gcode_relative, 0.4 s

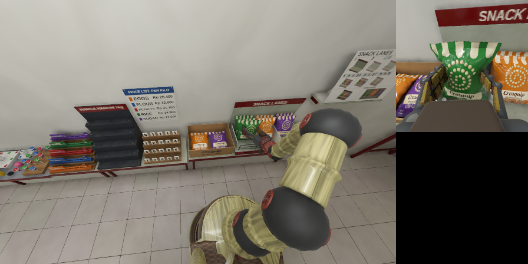R 604 -248 1042, 92 10 -38, 10 -99 -1, 83. Base. Head -6 53. Camera 50 181 1790, 60 -6 -80, -10 -100 0

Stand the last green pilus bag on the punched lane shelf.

G91 G1 X5.0 Y-0.5 Z-48.8 A0.8 B0.6 C3.3 S82.0
